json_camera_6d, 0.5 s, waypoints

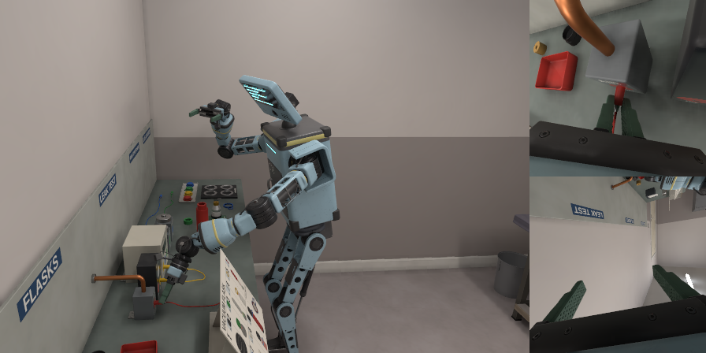R -300 -285 1971, -37 36 -85, 92 24 -30, 110. L -370 449 1497, -38 88 -28, -11 25 96, 13. Base. Camera 1776, 2 -95 -32
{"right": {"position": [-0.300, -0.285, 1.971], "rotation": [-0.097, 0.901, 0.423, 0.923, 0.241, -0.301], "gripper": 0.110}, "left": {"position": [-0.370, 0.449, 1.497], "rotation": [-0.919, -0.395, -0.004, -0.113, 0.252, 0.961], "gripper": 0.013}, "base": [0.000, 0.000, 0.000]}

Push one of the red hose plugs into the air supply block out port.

{"right": {"position": [-0.304, -0.283, 1.971], "rotation": [-0.089, 0.904, 0.418, 0.923, 0.233, -0.306], "gripper": 0.110}, "left": {"position": [-0.374, 0.446, 1.497], "rotation": [-0.911, -0.411, 0.006, -0.104, 0.245, 0.964], "gripper": 0.000}, "base": [0.000, 0.000, -0.001]}
